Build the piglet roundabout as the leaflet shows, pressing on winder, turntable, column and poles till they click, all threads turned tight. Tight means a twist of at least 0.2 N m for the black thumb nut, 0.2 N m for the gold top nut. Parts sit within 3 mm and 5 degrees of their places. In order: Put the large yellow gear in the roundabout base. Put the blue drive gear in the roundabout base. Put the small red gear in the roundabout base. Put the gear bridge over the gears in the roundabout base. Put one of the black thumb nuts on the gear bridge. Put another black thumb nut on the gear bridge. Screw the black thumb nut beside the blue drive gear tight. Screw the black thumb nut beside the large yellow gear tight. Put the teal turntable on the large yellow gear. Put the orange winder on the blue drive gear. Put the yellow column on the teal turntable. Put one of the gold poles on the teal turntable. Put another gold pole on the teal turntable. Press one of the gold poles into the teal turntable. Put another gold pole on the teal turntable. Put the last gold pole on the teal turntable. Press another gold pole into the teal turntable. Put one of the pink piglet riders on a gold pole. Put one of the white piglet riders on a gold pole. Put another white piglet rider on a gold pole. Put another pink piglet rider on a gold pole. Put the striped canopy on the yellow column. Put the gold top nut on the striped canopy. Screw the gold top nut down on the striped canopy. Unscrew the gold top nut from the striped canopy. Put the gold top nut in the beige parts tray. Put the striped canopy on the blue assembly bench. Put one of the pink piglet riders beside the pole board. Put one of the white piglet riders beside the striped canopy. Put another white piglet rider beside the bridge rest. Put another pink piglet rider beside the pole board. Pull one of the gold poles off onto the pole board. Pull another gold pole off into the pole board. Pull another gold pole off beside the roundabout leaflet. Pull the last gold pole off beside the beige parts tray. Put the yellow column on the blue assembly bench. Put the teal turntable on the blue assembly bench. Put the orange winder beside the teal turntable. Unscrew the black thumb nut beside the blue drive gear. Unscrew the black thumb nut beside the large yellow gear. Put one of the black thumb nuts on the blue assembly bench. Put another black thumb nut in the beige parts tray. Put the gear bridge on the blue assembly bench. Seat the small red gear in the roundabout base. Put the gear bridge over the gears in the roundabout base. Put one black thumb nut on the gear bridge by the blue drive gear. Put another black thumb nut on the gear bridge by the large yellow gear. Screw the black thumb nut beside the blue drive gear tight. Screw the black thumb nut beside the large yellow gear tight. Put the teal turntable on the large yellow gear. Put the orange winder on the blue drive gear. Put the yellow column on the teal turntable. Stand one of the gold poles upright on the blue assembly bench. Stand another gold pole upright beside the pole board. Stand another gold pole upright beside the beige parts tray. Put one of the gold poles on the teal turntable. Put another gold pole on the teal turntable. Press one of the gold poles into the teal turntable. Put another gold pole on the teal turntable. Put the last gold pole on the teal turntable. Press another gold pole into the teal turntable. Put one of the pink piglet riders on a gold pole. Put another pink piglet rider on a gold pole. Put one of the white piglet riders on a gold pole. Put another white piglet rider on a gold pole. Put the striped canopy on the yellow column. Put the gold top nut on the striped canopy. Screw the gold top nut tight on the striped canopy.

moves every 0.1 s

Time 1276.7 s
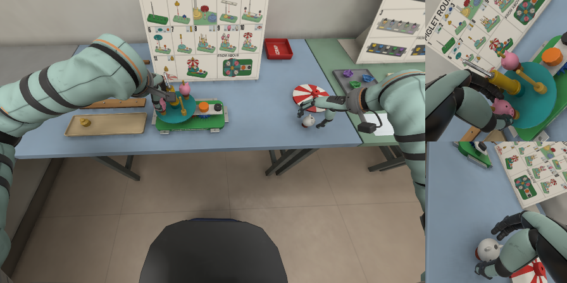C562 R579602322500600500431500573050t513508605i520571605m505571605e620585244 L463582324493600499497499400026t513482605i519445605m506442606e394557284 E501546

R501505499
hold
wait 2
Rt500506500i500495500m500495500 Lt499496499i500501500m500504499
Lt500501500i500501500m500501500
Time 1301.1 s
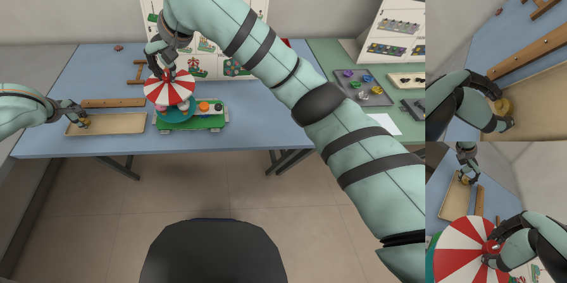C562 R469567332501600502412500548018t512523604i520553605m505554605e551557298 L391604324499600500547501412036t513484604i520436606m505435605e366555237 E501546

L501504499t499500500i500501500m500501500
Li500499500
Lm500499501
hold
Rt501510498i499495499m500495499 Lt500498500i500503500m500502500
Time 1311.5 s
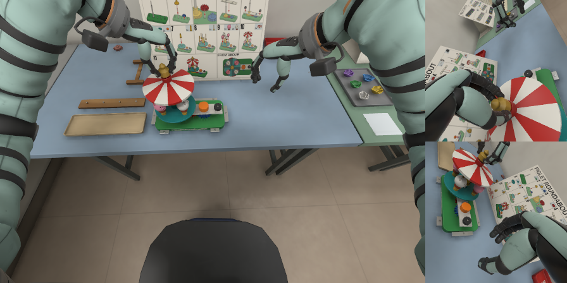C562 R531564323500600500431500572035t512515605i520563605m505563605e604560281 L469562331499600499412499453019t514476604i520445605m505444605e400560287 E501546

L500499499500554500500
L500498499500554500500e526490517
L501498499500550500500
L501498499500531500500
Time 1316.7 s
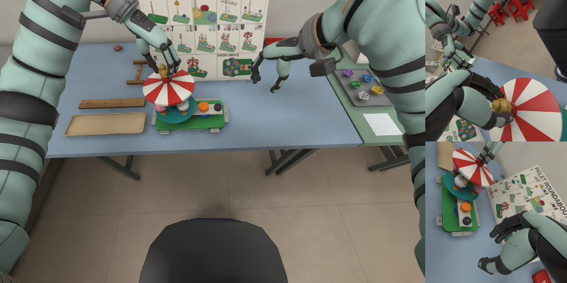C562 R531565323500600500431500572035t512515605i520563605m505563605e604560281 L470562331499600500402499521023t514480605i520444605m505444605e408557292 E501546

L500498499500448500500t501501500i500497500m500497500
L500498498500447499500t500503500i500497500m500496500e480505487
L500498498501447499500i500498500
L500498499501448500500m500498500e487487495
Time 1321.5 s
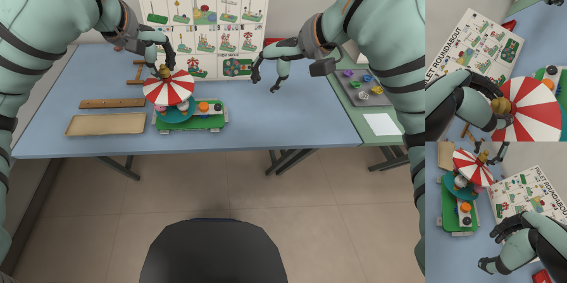C562 R531565323500600500431500572035t512515605i520563605m505563605e604560281 L470562331499600500463499407030t514482604i520440605m505439605e397549287 E501546

L501498499500447499500
L501497499500447499500t499500500
L500497499500451500500
L499497499501469500500
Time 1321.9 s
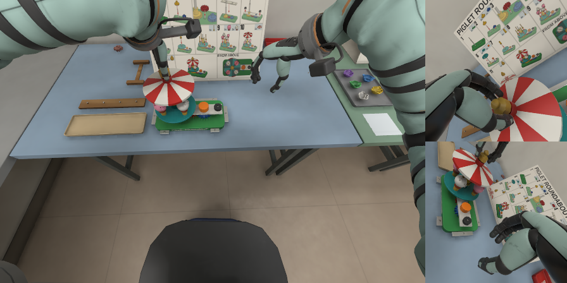C562 R531565323500600500431500572035t512515605i520563605m505563605e604560281 L470562331500600499540499408031t513482604i520439606m505439605e406526291 E501546

hold
hold
hold
hold
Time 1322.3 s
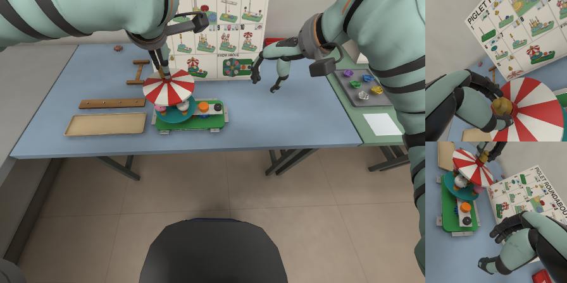C562 R531565323500600500431500572035t512515605i520563605m505563605e604560281 L469562332500600500548500412031t513482604i520439606m505439605e408523292 E501546

hold
L501498498t500495500i500507500m500505500
L501499498
Lt500495500m500505500
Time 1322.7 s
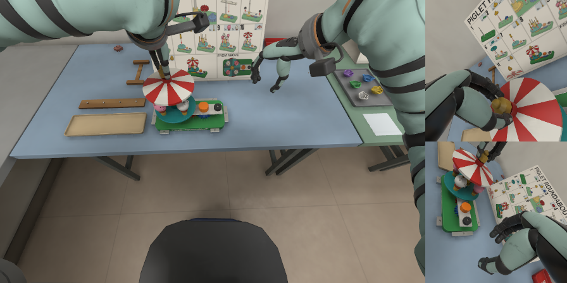C562 R531565323500600500431500572035t512515605i520563605m505563605e604560281 L470562331500600500548500412024t513479605i520443606m505442605e408523292 E501546

L500499499499503500500t500499500i500503499m500501500e499510502
L501499498499523500500t500496499i499505499m500502499e487533500
L501499498500544500500t501491497i499507498m500505498
L499499498500552500500t501488496i499508497m500507497
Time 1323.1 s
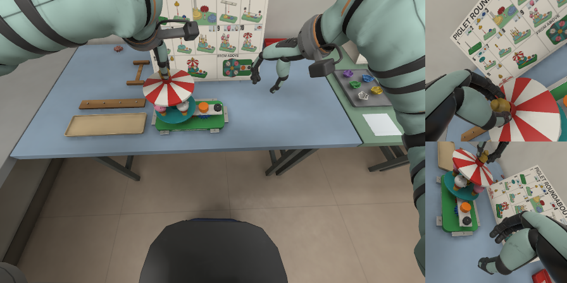C562 R531565323500600500431500572035t512515605i520563605m505563605e604560281 L470562331500600499516499401021t513477604i520445606m505442605e403535291 E501546

L499499498500554500500t501489497i499507498e482556489
L499499498501554499500t500488497i499508498m500507498
L499499499501554499500e499542494
L500499499500554500500
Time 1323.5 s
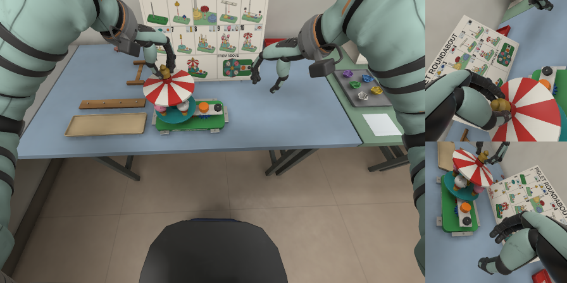C562 R531565323500600500431500572035t512515605i520563605m505563605e604560281 L470562331499600500438499421019t514476604i521446605m505443605e398556287 E501546

L500499500500554500500e515520505
L500499500500554500500
L500499499500554500500e524500514
L501499499500554500500
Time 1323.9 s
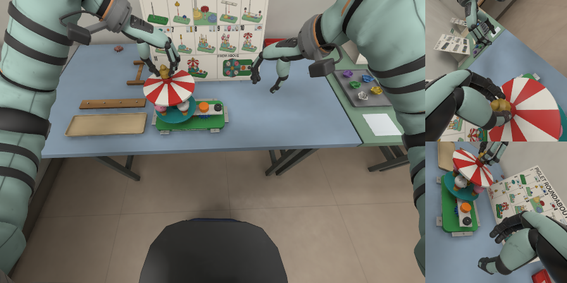C562 R531565323500600500431500572035t512515605i520563605m505563605e604560281 L470562331499600500400499492019t514477604i521447605m505444605e405560290 E501546

L501499500500550500500
L501498500500531500500
hold
Lt497487496i498505498
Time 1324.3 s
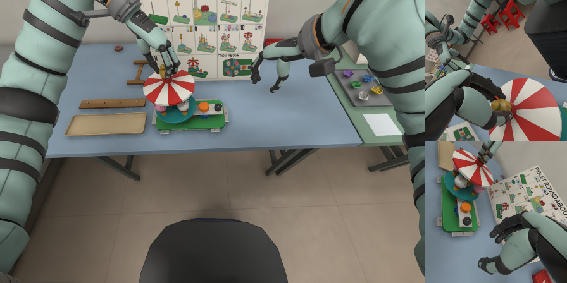C562 R531565323500600500431500572035t512515605i520563605m505563605e604560281 L470562331501600500408500539019t515477604i521447605m505445605e411555294 E501546

L502499499500500501500
Lt498490498i499504499m500504499
L502498499500497501500t499497500i500502500m500501500
L502498499500491501500t501500500i501500500m500499500
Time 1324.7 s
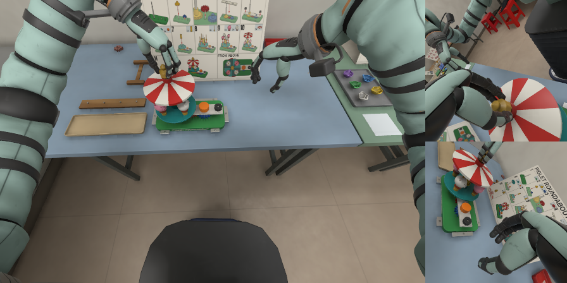C562 R531565323500600500431500572035t512515605i520563605m505563605e604560281 L470562331500600500407500536020t515479605i521447605m505444605e411555294 E501546

L501499499500473501500t500501500i500499500m500498500e492514494
L501499499500456500500i500498500m500498500
L500499499500449500500t500501500i500497500m500497500
L499498498500447500500t500503499i500496500m500496500e481504487
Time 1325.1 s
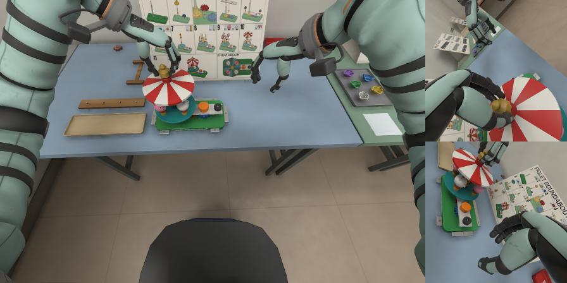C562 R531565323500600500431500572035t512515605i520563605m505563605e604560281 L470562331499600499404499472025t515481605i521444605m505442605e403559289 E501546

L500498498501447500500t501503499m500497500
L501498499501447500500t500501500i500496500e487486495
L501498499501448499500t499500500
L500498499500448499500i499497500e500469505
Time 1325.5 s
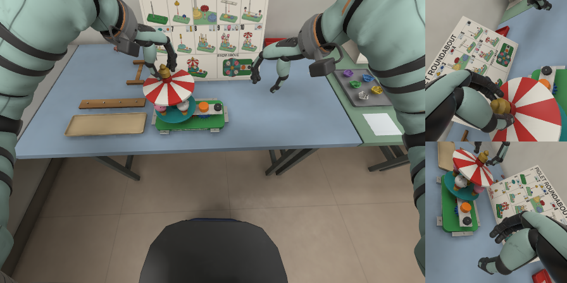C562 R531565323500600500431500572035t512515605i520563605m505563605e604560281 L470562331499600499454499411030t514482604i521440605m505439605e397553287 E501546

L500498499500447499500t498500500
L501498499500447500500
L501497499500447500500
L501497499501451500500
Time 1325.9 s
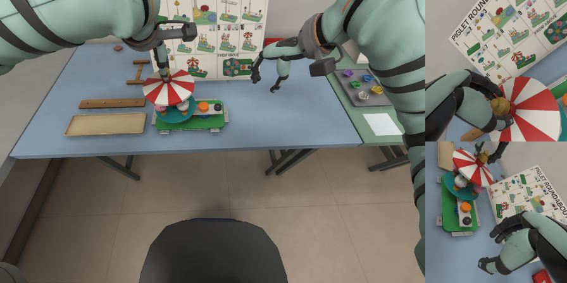C562 R531565323500600500431500572035t512515605i520563605m505563605e604560281 L470562331500600499532499405031t513483604i520439605m505439605e404532291 E501546

L500497499501469500500
hold
hold
L499499499500500500500
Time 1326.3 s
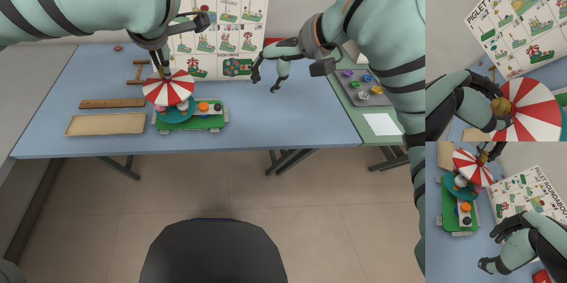C562 R531565323500600500431500572035t512515605i520563605m505563605e604560281 L470562331500600500548500413031t513483604i520439605m505439605e409523292 E501546

hold
hold
Lt500498500i500503500m500503500
L499498499501500499500t500495500i500505500m500505500
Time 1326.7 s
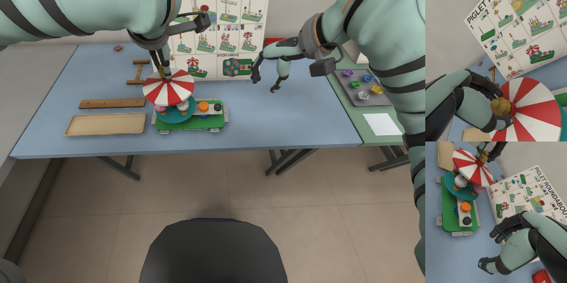C562 R531565323500600500431500572035t512515605i520563605m505563605e604560281 L470562331500600500549500413029t513482604i520440605m505441605e409523292 E501546

Li500505500m500505500
L499499498500504500500t500496500i500505500m500502500e499511502
L500500498499523500500t500499500i500501500e486533500
L500499498499543500500t500496499i500503499m500503499
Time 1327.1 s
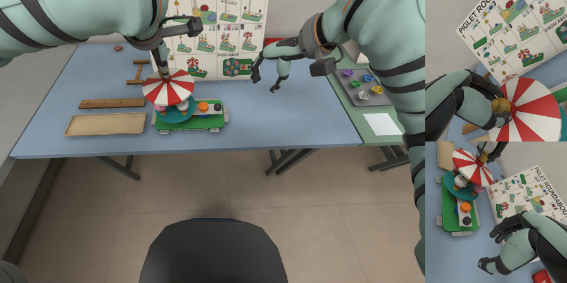C562 R531564323500600500431500572035t512515605i520563605m505563605e604559281 L470562331500600499526499404023t513478604i520443606m505442606e405529291 E501546

L499499498500552500500t500492498i499505499m500506498
L499499499501555499500t501488497i499507498m500508497e482558489
L499499499501555499500t500489497
L500499499501554500500t500488497i499507498m500508498e500541494
